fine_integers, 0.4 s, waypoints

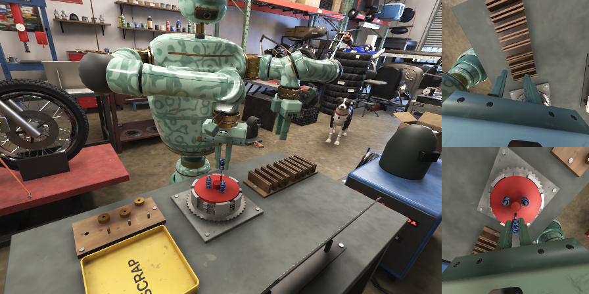R 468 -62 994, -1 0 -100, -56 -83 0, 14. L 416 171 1041, -1 1 -100, 95 -31 -1, 34. Base. Camera 951 -299 1304, -81 39 -43, 40 91 6
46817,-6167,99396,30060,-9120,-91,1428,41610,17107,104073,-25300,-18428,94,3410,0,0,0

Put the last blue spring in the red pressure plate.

46708,-6159,97093,30079,-9124,6,0,41619,17097,104073,-25296,-18426,90,3409,19,7,2
